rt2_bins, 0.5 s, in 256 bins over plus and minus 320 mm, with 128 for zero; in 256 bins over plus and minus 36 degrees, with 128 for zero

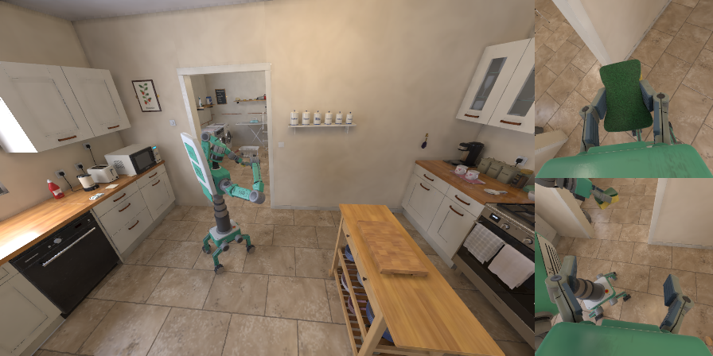R 318 -265 295, 35 71 -61, 72 -62 -30, 116. L 448 123 173, 72 0 -69, 0 -100 0, 46. Base. Camera -549 -1642 1008, 53 71 -46, 79 -62 -4

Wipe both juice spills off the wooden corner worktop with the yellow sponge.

0 128 128 128 128 128 128 0 128 128 128 128 128 128 157 179 99 64
